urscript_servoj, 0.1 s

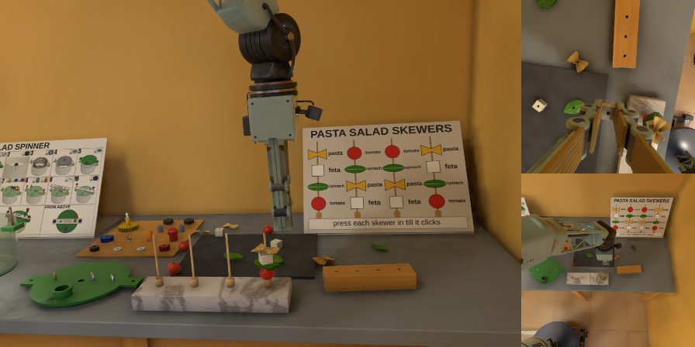R joints -18 37 101 0 41 52, 777 237 137, 2 0 -100, -55 -83 -2, 20. Torso joints 155. Base. Camera 405 -496 404, 40 89 -21, 90 -42 -6
servoj([-0.3088, 0.6465, 1.7628, -0.0048, 0.7076, 0.8992])
rq_move(227)
set_torso([0.155])
set_base([0.000, 0.000, 0.0000])

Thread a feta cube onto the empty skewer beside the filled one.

servoj([-0.3162, 0.5804, 1.8434, 0.0021, 0.7174, 0.7269])
rq_move(255)
set_base([0.000, 0.000, -0.0001])
